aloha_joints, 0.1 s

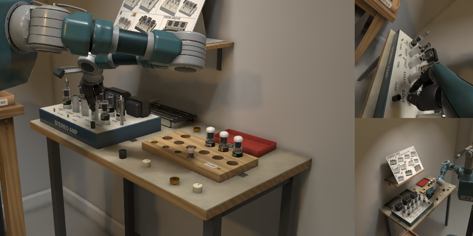R joints 73 55 -99 140 28 -60 51, 393 -45 931, 18 -5 -98, 69 72 9, 0, tips 14 40 125, 16 57 126, 6 44 66, -10 41 59, -21 38 54. Torso joints 727. Base. Camera -825 -877 1361, 87 38 -31, 40 -92 1
[1.276, 0.960, -1.727, 2.445, 0.484, -1.050, 0.888, 0.00, 0.014, 0.040, 0.125, 0.016, 0.057, 0.126, 0.006, 0.044, 0.066, -0.010, 0.041, 0.059, -0.021, 0.038, 0.054, 0.727, 0.000, 0.000, 0.000]

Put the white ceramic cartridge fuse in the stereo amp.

[1.245, 0.960, -1.736, 2.430, 0.445, -1.035, 0.890, 0.00, 0.015, 0.048, 0.122, 0.017, 0.049, 0.124, 0.006, 0.044, 0.066, -0.010, 0.041, 0.058, -0.020, 0.038, 0.054, 0.727, 0.000, 0.000, 0.000]
